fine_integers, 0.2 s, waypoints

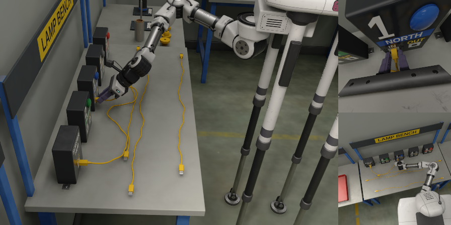R 804 180 49, 71 12 -69, 15 -99 -1, 20. Base. Camera 406 1341 899, 8 -80 -60, -99 -14 6
80438,17957,4914,-28200,-2121,-11988,2012,0,0,0

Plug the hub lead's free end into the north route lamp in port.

80270,17931,5120,-28199,-2099,-12003,3084,-4,-1,0
